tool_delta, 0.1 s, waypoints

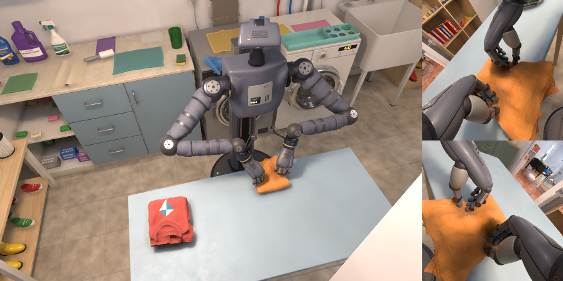R 154 1213 809, 3 100 9, 73 4 -68, 8, tips 15 35 124, 21 58 125, 3 58 125, -12 59 122, -28 61 110. L 268 1213 852, -7 100 7, 36 -4 93, 8, tips 15 -36 124, 21 -58 126, 4 -59 125, -12 -59 121, -28 -60 110. Base. Camera 1237, -5 75 66, 100 6 0

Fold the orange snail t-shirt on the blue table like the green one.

R499502502500500500501t501500500i499502500m500503501r500500500 L499498502499500500503t500500501i500499500m500498501r500500501l500500500 B500500500
